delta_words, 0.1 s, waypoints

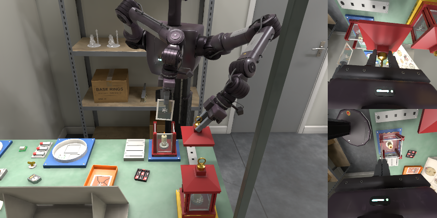R 18 524 955, -8 100 0, 2 0 -100, 1. L 143 537 784, -60 80 -1, 2 0 -100, 31. Base. Camera 1676, 1 51 86, 100 -2 0

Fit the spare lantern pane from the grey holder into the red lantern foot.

R right 1 down 6 tipaway 0 close 1 L left 1 near 1 tipaway 0 close 30 B500501500
